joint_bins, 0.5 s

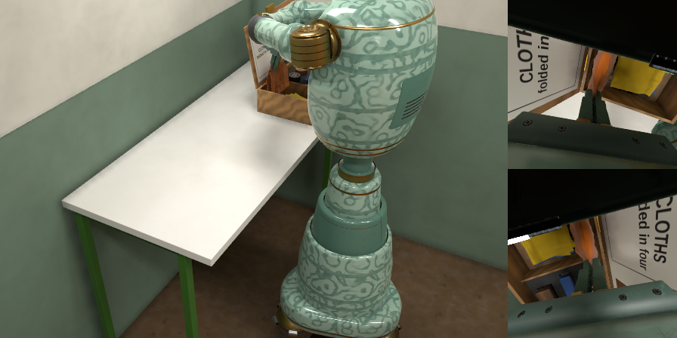R joints 64 44 -70 99 89 -95 -24, 515 -217 183, 24 6 -97, 94 25 25, 4. L joints 84 -17 -102 54 100 -92 29, 492 -123 184, 24 7 -97, -93 -26 -25, 3. Torso joints 421. Base. Camera -809 1352 1075, 57 -59 -57, -72 -69 0

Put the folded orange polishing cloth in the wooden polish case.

121 127 128 124 120 138 122 14 121 125 124 123 120 134 127 0 128 128 128 128
